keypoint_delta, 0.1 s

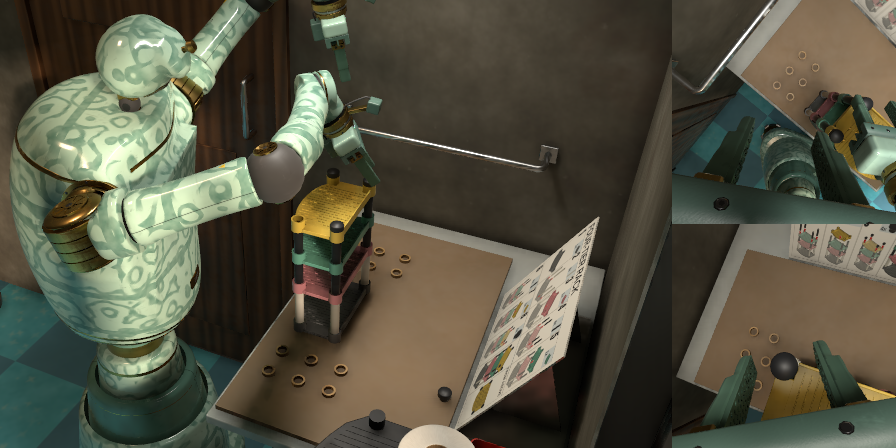R 81 785 1269, 53 85 6, 13 0 -99, 52. L 25 635 1424, 22 98 1, 8 -1 -100, 52. Base. Camera 1114, 1 59 81, 100 -2 0

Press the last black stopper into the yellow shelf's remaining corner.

R515487471497503498496503498 L500500500
